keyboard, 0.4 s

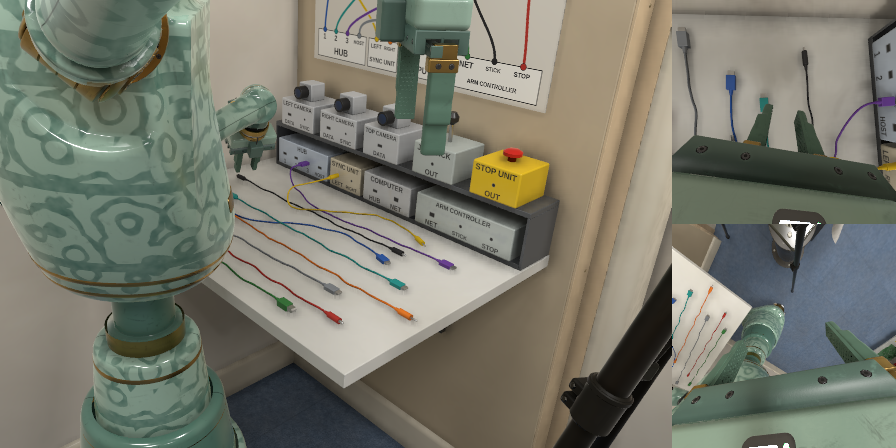R 86 160 575, 0 100 0, 10 0 -99, 110. L -205 523 1430, -21 87 45, 89 -1 45, 32. Base. Camera 611, 2 43 90, 100 -4 0

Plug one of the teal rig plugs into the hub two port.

L> a23 f43 s11 q14
